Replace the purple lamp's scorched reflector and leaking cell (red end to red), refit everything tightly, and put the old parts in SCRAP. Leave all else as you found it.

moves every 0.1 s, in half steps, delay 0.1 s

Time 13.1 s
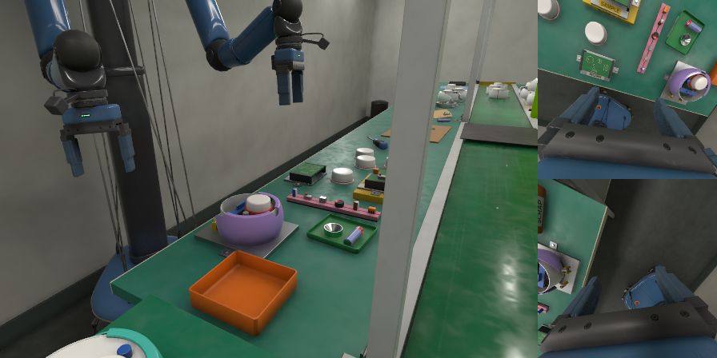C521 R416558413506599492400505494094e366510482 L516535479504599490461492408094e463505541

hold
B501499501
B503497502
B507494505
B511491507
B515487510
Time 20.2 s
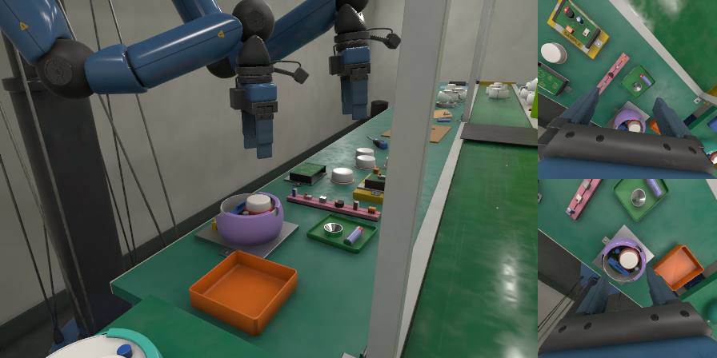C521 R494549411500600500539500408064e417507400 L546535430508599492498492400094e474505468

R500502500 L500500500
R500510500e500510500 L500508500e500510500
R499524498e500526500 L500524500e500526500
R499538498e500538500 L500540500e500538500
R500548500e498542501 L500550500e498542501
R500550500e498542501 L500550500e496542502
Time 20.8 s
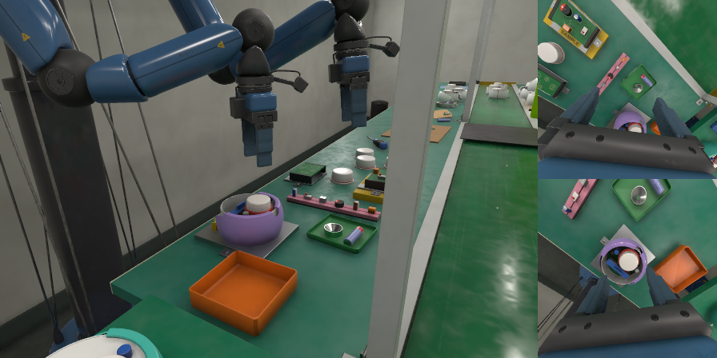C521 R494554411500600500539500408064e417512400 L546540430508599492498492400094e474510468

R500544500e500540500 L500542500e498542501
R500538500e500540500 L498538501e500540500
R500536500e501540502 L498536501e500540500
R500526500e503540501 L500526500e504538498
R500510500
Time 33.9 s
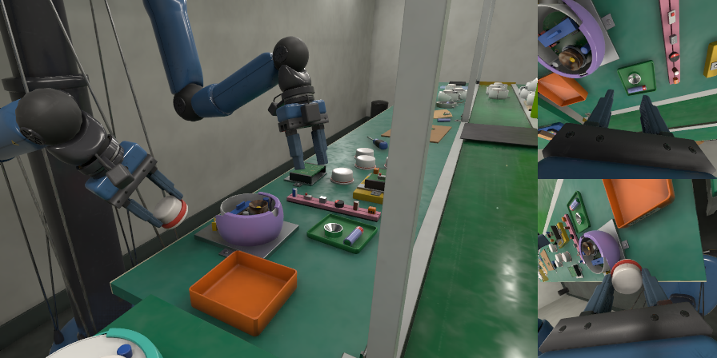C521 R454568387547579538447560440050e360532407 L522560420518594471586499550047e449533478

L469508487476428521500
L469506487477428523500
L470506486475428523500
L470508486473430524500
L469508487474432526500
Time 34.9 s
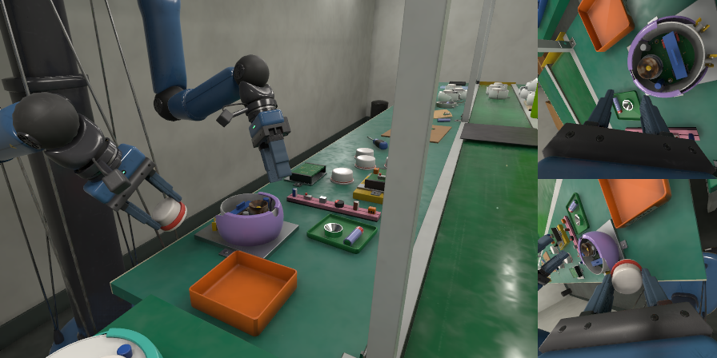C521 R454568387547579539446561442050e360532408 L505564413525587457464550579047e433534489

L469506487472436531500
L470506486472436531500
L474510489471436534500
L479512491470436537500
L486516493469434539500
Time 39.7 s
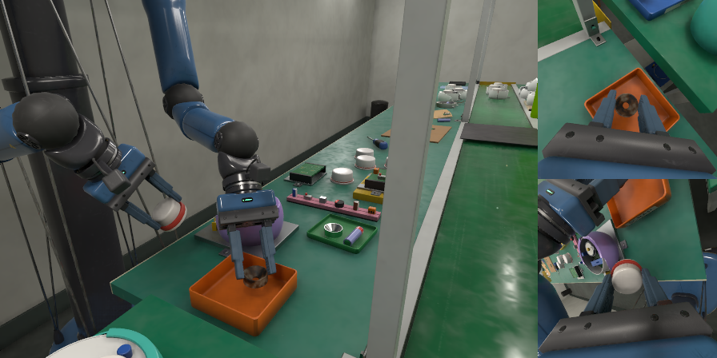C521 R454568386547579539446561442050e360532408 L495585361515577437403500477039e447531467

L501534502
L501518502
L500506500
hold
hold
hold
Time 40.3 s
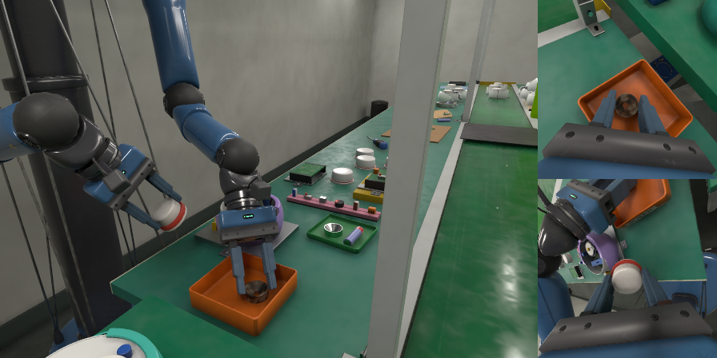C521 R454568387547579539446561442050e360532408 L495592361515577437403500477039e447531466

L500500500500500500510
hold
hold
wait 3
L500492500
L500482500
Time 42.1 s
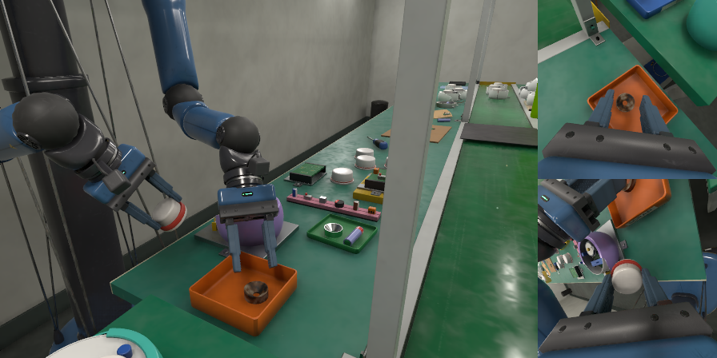C521 R454568386547579539446561442050e360532408 L494581366511578438401501484046e445532471

L481466588505530502500
L479468595504532500497
L478470598504532500500
L479470600503534501497
L479468600503534501500
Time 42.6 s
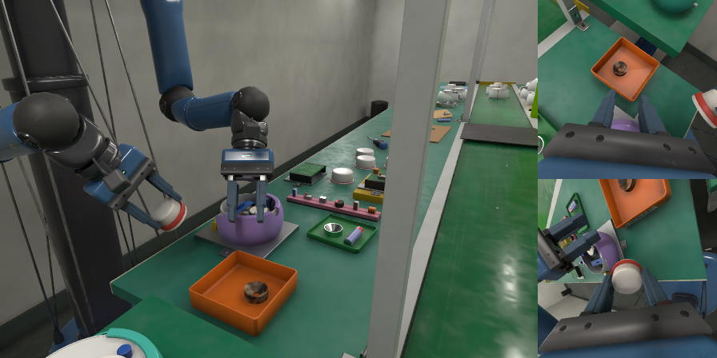C521 R454568387547579539446561442050e360532408 L489573389494580440401501510037e439534482

L480470597503534501497
L481482588501534502500
L484498574498534501497
L488522549498532501500
L493542525499528503497
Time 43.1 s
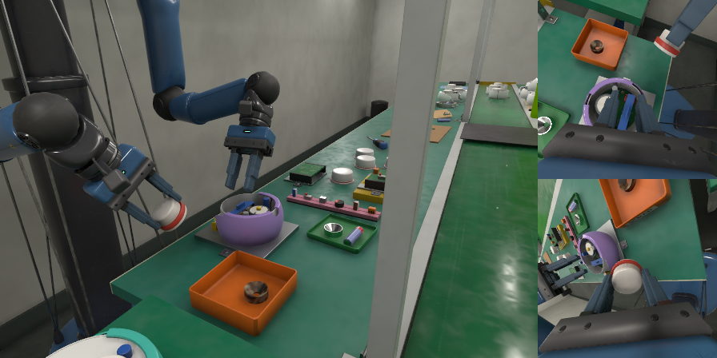C521 R454568387547579539446561442050e360532408 L484568413476579444409501541031e433534489

L498546510499520503500
L499540503500510500497
L498526501500504500500
L498514501500502500497
hold
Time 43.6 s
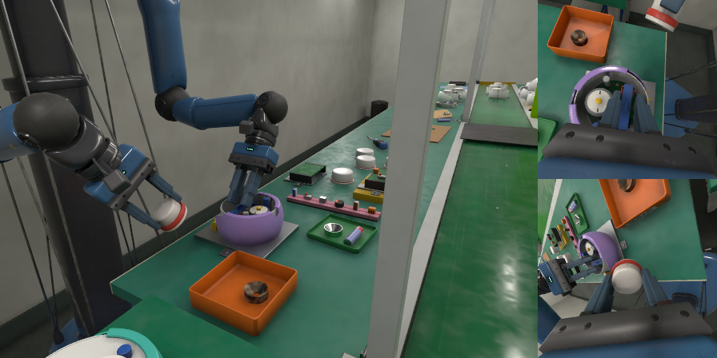C521 R454568386547579539446561442050e360532408 L483578414467579447415500553022e434534488

L500502500500500500497
hold
hold
L500498500500498500481
hold
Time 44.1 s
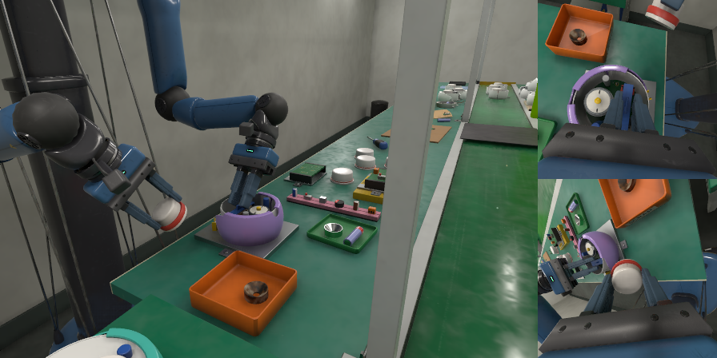C521 R454568386547579539446561442050e360532408 L483579414468579447415500553012e434534488

hold
hold
hold
L500498500503500497500
L500498500507500495500
L500496500508500494500
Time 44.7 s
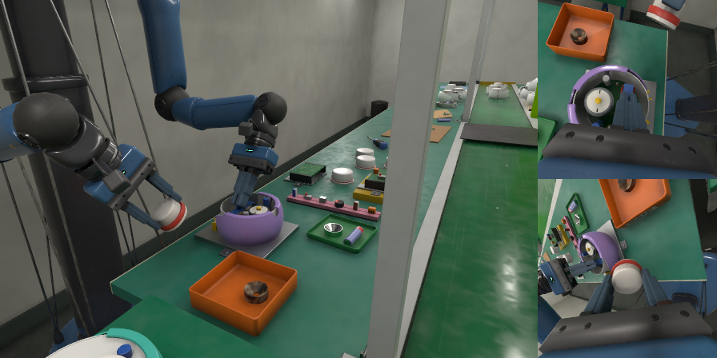C521 R454568386547579539446561442050e360532408 L483579414469579448415500552003e434534488

L500496500510500493500
hold
L500500500
hold
hold
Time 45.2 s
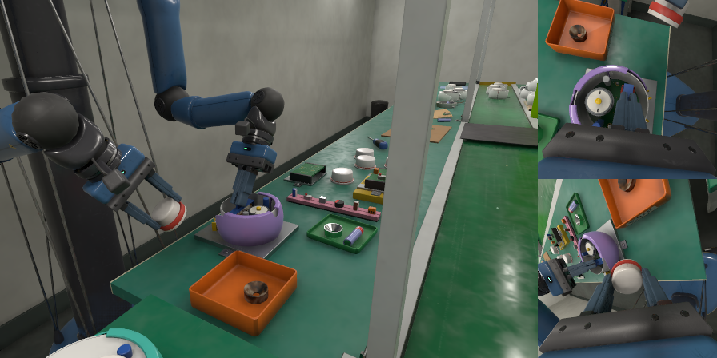C521 R454568386547579539446561442050e360532408 L483578414471583452415500552003e434534488

L500492500
L500482500
L505462502498500494500
L511446506497498493500
L530450515500488494500
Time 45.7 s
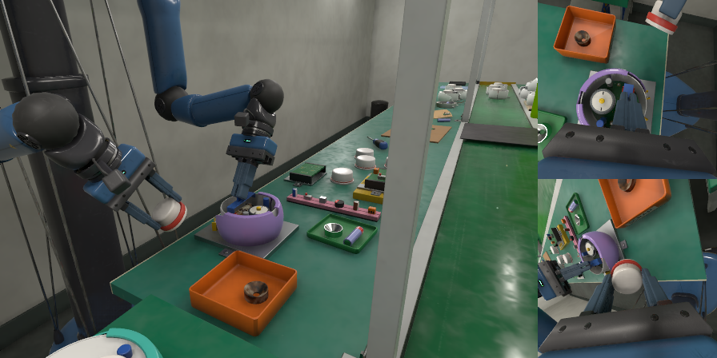C521 R454568386547579539446561442050e360532408 L484572415473583451414503552003e434534488

L553462528500478496500
L574480541500470500500
L587494548501464502500
L593502550499462503500
L588506550500462504500
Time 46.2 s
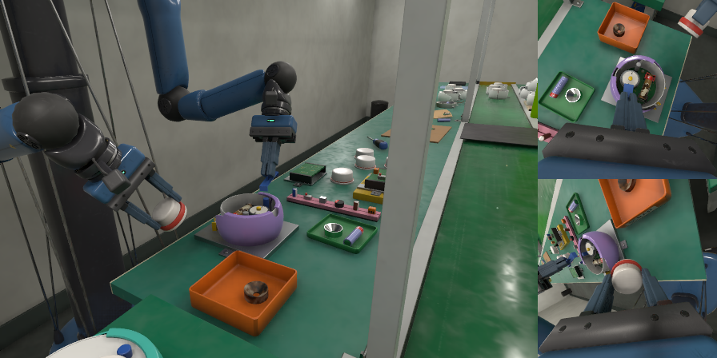C521 R454568386547579539446561442050e360532408 L502565424487583446404504528003e437534487

L574518541499462503500
L553536528498464501500
L530554514496468500500
L513566505494468500500
L504572500494470500500
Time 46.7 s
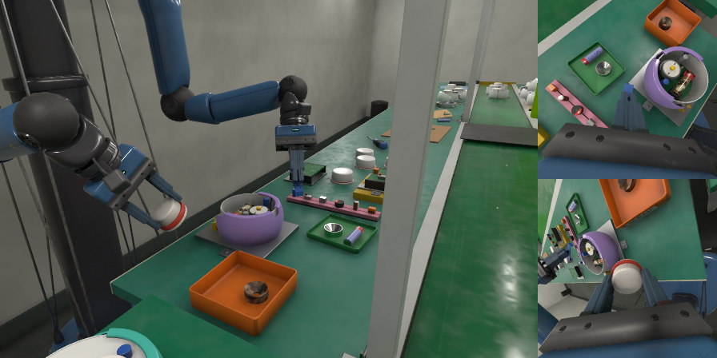C521 R454568387547579539446561442050e360532408 L517575432504581442400502496003e438534486

L502568499496474500500
L500556500496480502500
L500542500496488502500
L500526500498494501500
L500514500
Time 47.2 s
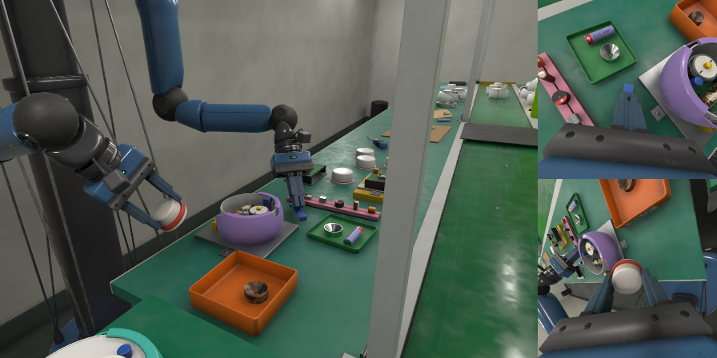C521 R454568387547579539446561442050e360532408 L517590432514579440403500477003e432534488

hold
hold
L500500500500500500519
hold
hold
hold
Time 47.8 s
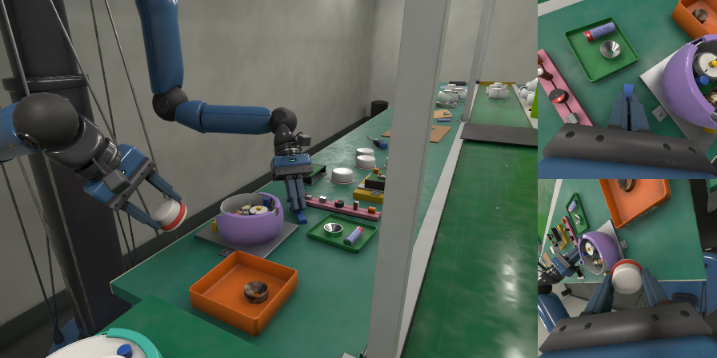C521 R454568386547579539446561442050e360532408 L518591432514579440403500477022e432534488

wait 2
L499498498
L499490498500502500500
L498478501502506499500
L496454500504514498500
L491434495504524498500
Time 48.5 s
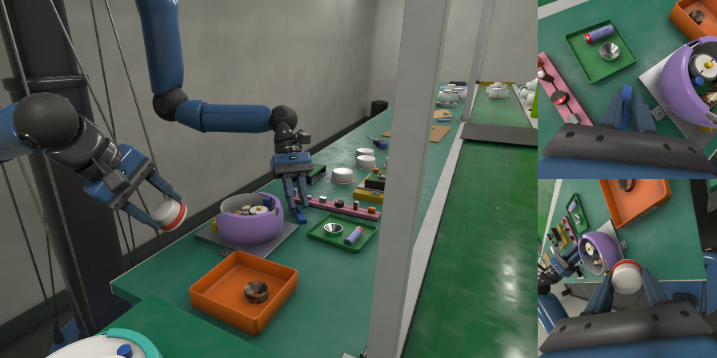C521 R454568387547579539446561442050e360532408 L517588432513579441402500480022e433534488

L475432487503534497500
L453440476503538497500
L432454463503542497500
L416466455500544496500
L410472451498546496500
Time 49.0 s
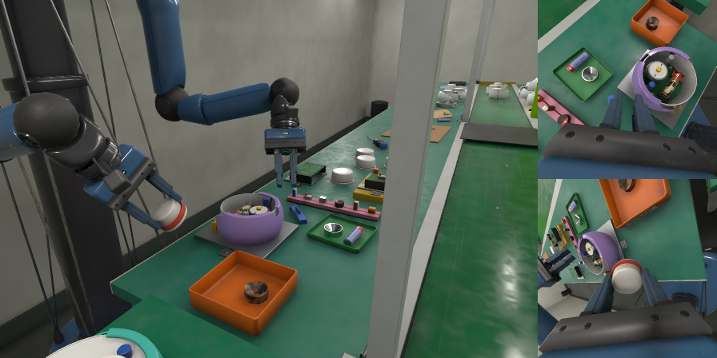C521 R454568387547579539446561442050e360532408 L505572426495581442401504514022e433534488

L411476453498546496500
L422488459497540499500
L438504467497534503500
L461528480498524510500
L479546491500514511500
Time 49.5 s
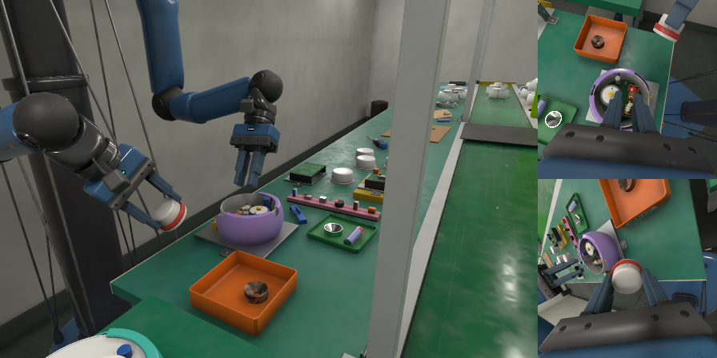C521 R454568387547579539446561442050e360532408 L486569416477581446412506547022e432534489

L493548499501506508500
L498542501500502506500
L500536500
L500530500
L500522500
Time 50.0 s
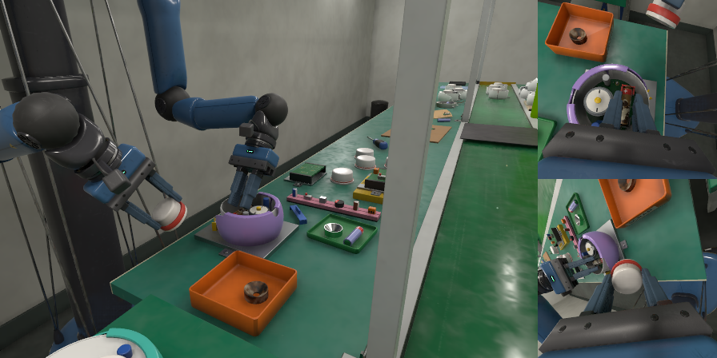C521 R454568387547579539446561442050e360532408 L483580415468579448415500553022e434534488

L500514500
L500506500
hold
hold
L500500500500500500478
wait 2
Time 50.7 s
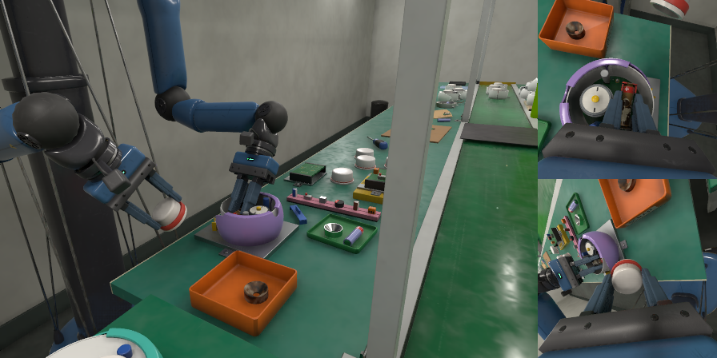C521 R454568387547579539446561442050e360532408 L483584415468579448415500552022e434534488

hold
hold
hold
L500498500500496500500
L500498500500492500500
L500496500
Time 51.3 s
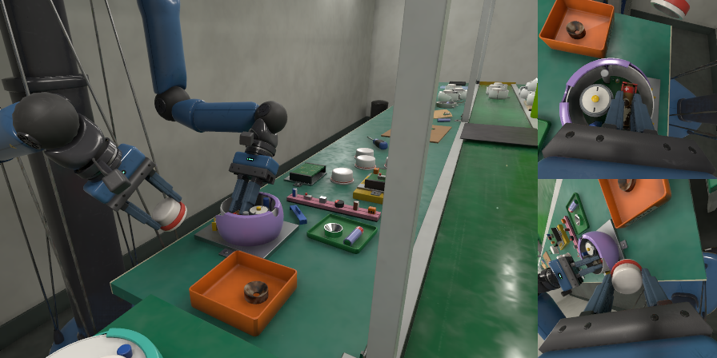C521 R454568386547579539446561442050e360532408 L483584414469579447413500550017e433534488

L498496501500504500500
L498498501500508500500
hold
hold
hold
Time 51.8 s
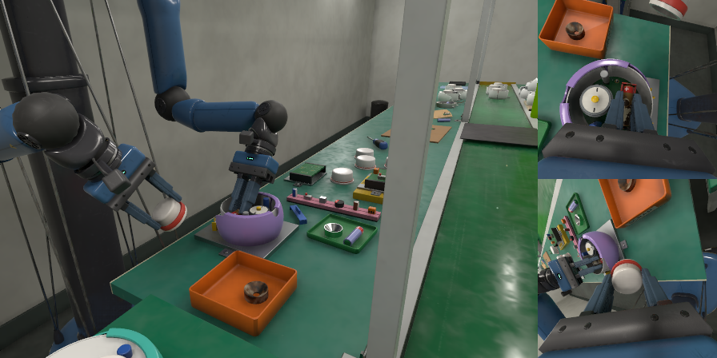C521 R454568386547579539446561442050e360532408 L483583415468579448415500552017e434534488

L500492500
L500480500
L500460500499502498500
L499442498498506496500
L499438483496508495500
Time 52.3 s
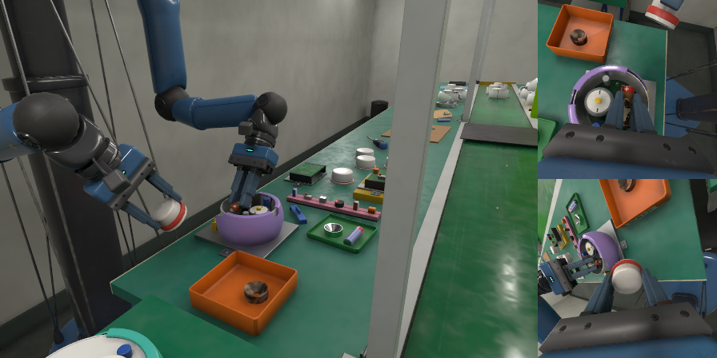C521 R454568387547579539446561442050e360532408 L483577415468579448415501553017e434534488

L497448462496508495500
L497472436497506497500
L497498416497506497500
L497512406
L496516402499502498500
